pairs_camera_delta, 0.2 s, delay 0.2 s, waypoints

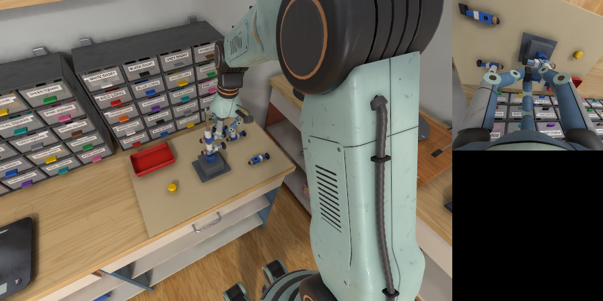R -11 -61 705, -10 65 75, -97 10 -21, 10, tips 0 -13 145, 12 7 146, -11 6 146. Base. Head -28 52. Camera 693, 0 -62 -78

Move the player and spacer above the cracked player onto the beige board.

position x=+0 y=-11 z=-14 rotation rx=-0.1 ry=-0.4 rz=+0.3 grip=-10 thumb thumb_x=+0 thumb_y=+13 thumb_z=-7 index index_x=-19 index_y=-10 index_z=-11 middle middle_x=+18 middle_y=-9 middle_z=-11 | base forward=+0 left=+1 turn_left=+0.0
